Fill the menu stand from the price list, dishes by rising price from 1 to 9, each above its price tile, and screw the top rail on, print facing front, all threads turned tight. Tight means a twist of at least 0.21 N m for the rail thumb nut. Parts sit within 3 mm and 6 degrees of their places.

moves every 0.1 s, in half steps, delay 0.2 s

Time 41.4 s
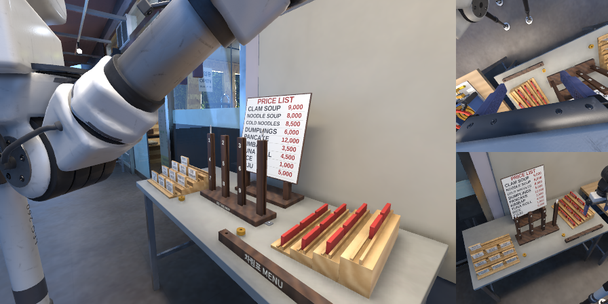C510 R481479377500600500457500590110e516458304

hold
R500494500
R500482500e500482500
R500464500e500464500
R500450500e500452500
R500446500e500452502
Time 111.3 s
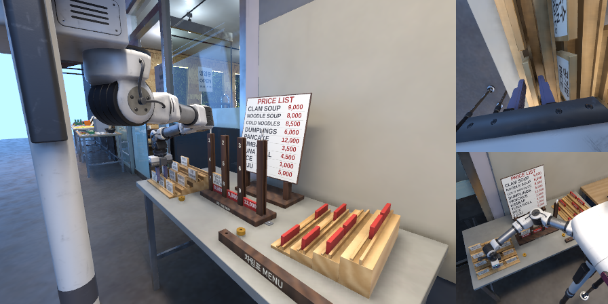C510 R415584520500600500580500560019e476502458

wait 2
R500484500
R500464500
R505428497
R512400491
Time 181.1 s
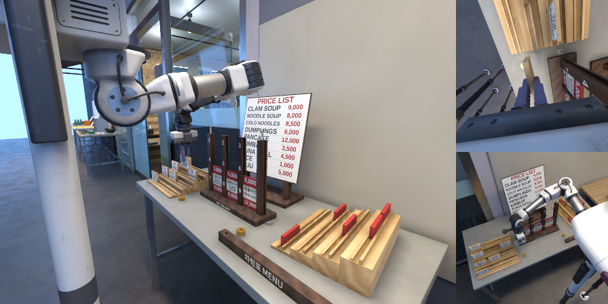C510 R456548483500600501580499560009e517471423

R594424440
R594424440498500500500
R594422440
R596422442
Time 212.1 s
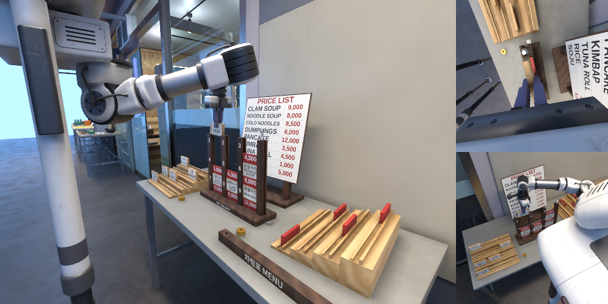C510 R490514485495600506580500560009e509467394

R500572502
R500554500
hold
hold
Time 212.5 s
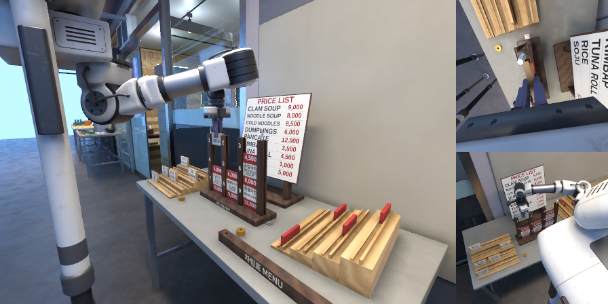C510 R490526486500600499580500560009e509469398

R500498500
hold
R502502500502500499509
R502504500505500495500
R502508500509500488500
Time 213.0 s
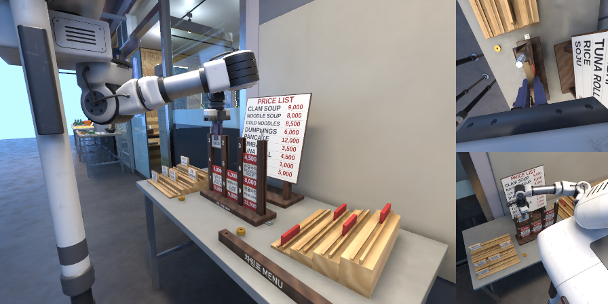C510 R490527486500600500580500560009e510470398

R503514503512500482500
R503520503516500477500e498500481
R505524503518500473500e499504479
R505524503519500472509
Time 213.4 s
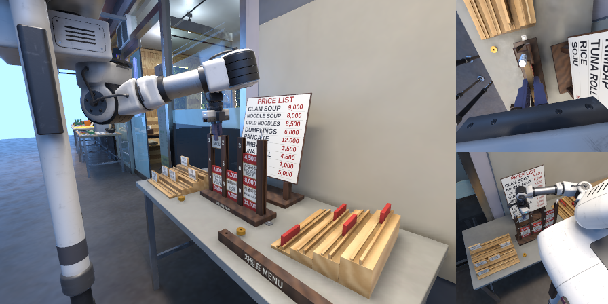C510 R490528486504600504580495560009e509470396

R505524503519500472500
R505526503518500473509
R507530504518500475509
R507546504515500481500
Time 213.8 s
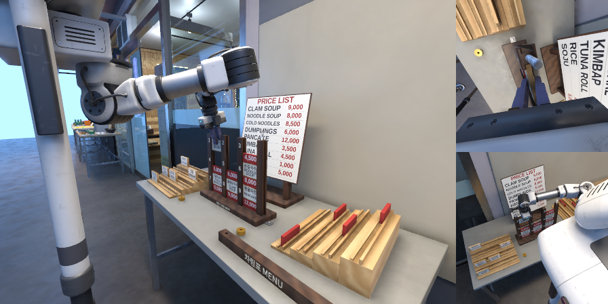C510 R490532486522596516577473558015e509470393

R506568501509500490509
R503576503
R503564503
R503540503
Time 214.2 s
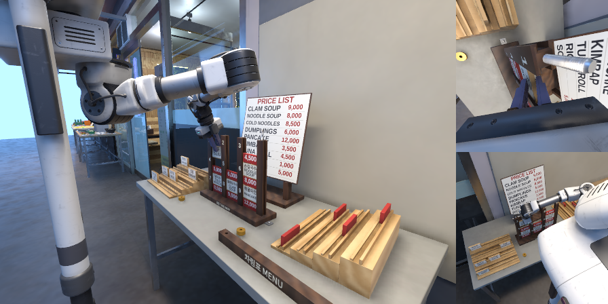C510 R491540486533591524573459555017e510473392

hold
hold
R504508501500500498514
hold
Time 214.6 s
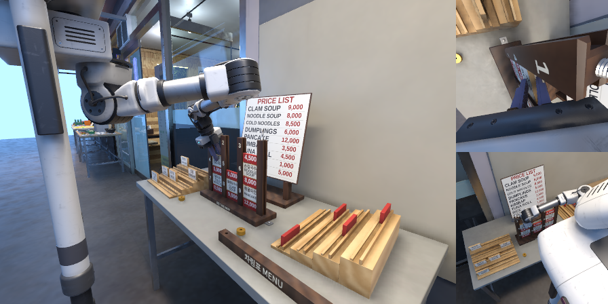C510 R491548486533591525573458555017e510477393

R504506501
R504506501500500500500
hold
hold
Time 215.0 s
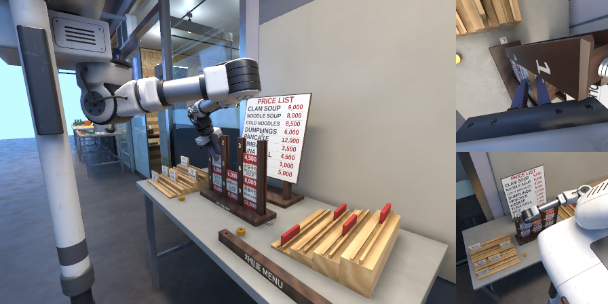C510 R491548487534591525572458555017e510477393

hold
hold
hold
R500484500
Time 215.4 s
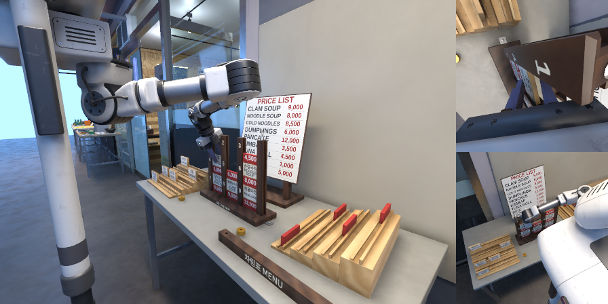C510 R491549487534591525572458555031e510477393

R500462500
R500424502
R498394501497500503500
R498378501491500512500e487446493
R498376500482500523500e488454506
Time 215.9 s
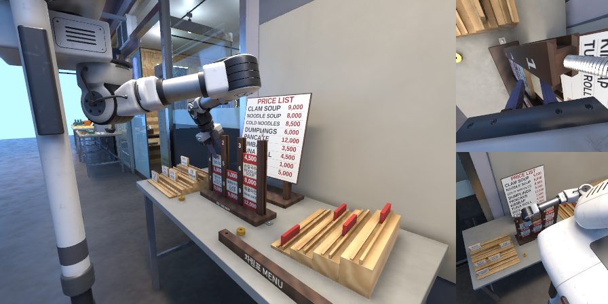C510 R491542487534591525572458555031e510473392

R495384503476500531500
R487396511475500535500
R468424540475500535500
R451456569479500530500
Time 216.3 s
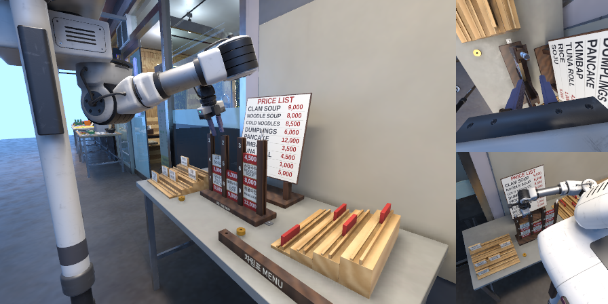C510 R491517487521596516577473558031e507463392

R438506592485500519500
R433544602494500509500
R433568603
R435572604
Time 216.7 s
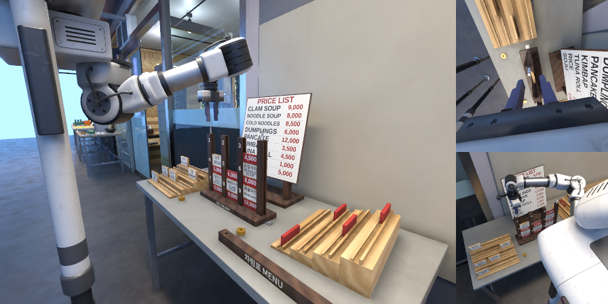C510 R482508498501600501580498560031e506460412

R435574604
R435574604
R435576604
R437574604
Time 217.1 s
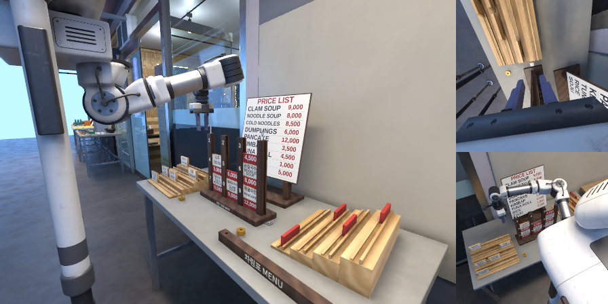C510 R469521519500600499580500561031e501465435

R437574604
R435574604502500500500
R434574606
R435574604
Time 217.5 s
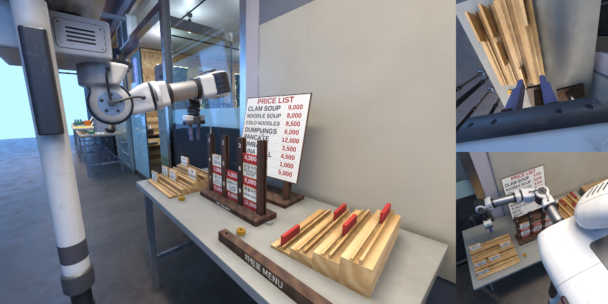C510 R455536539500600499580501560031e490473457

R440572601
R444566592
R459550571
R473532545
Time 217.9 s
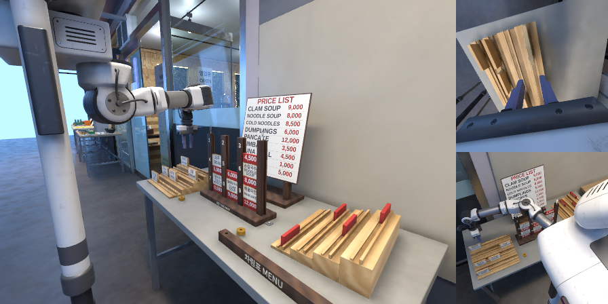C510 R442550559499600499580501561031e472483475

R491516522
hold
hold
hold
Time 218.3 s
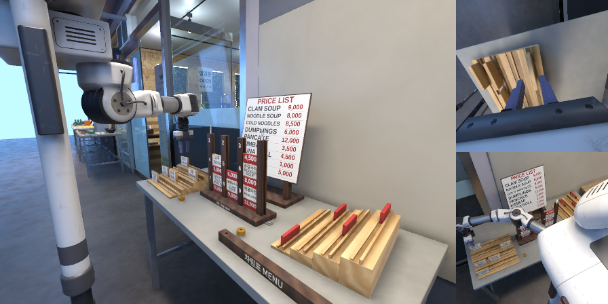C510 R435558569500600499580501561031e458489483

hold
R500500500
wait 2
R500510500
R500524500
R500542500
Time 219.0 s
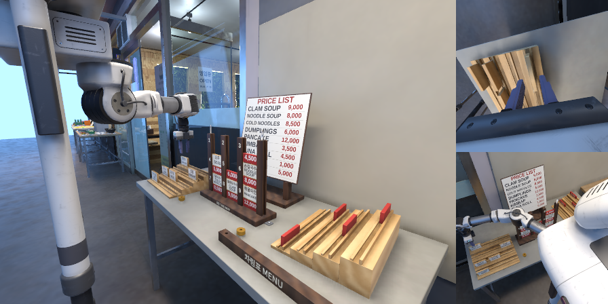C510 R435558569500600500580500561031e459489483

R500550502
R500546502
R500534500
R500516500
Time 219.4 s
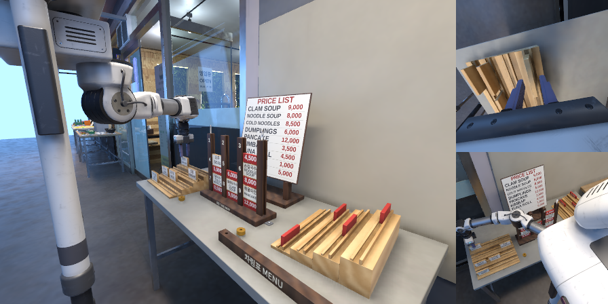C510 R435565569500600499580500561031e458493483

R500506500
hold
hold
R500500500500500500469
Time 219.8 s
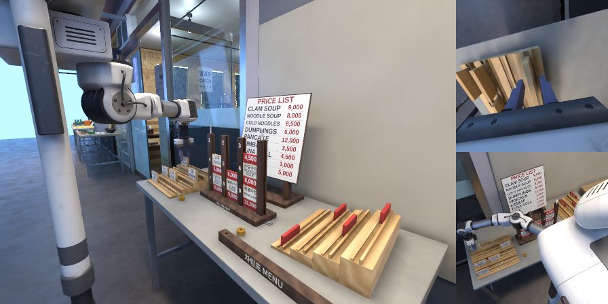C510 R435569570500600500580500561031e457495484

hold
hold
hold
hold
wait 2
